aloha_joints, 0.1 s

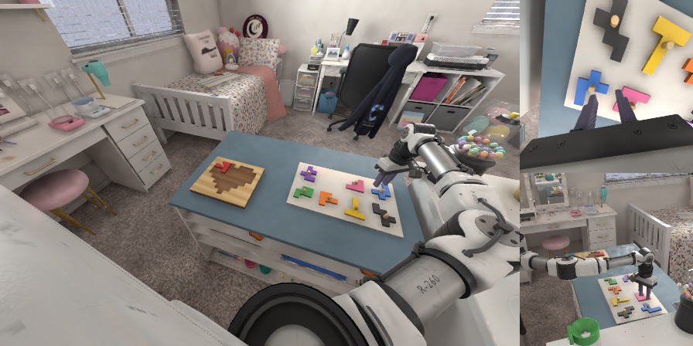R joints 47 95 -95 59 97 -89 -27, 869 -202 78, 0 0 -100, -62 79 0, 32. Torso joints 518. Base. Camera 243 35 592, 64 31 -71, 43 -90 0
[0.825, 1.656, -1.650, 1.031, 1.687, -1.547, -0.463, 0.29, 0.518, 0.000, 0.000, 0.000]

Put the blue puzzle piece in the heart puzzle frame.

[0.808, 1.636, -1.675, 0.941, 1.678, -1.529, -0.538, 0.29, 0.521, 0.000, 0.000, 0.000]
